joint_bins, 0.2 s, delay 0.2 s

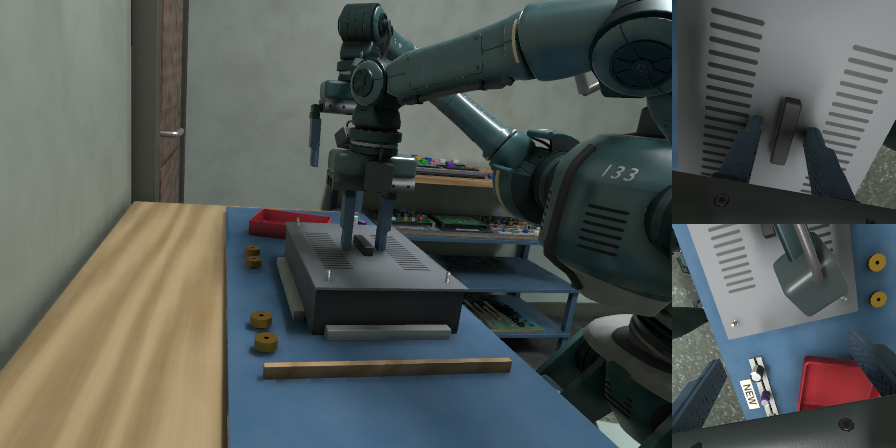R joints 131 32 -108 89 -53 94 143, 449 -135 177, -1 7 -100, 100 1 -1, 110. L joints 129 7 -120 83 -47 76 150, 456 6 86, -1 0 -100, -100 -1 1, 38. Torso joints 249. Base. Camera 648 643 272, -22 -94 -24, -97 20 10

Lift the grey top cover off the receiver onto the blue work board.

128 128 128 128 128 128 128 255 128 128 128 128 128 128 128 0 128 128 128 128
